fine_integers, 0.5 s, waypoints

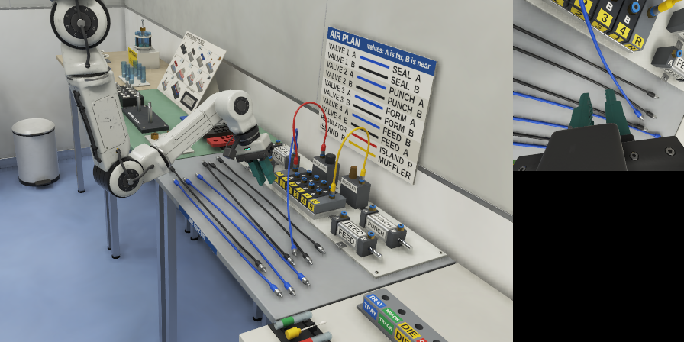R 729 -214 971, 25 -34 -91, 19 -90 39, 20. Base. Camera -377 -982 1615, 73 53 -42, 61 -79 5
72924,-21392,97115,27268,3297,3038,2033,0,0,0

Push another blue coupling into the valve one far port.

68261,-31699,93680,26843,7498,-4528,2033,9,-15,0
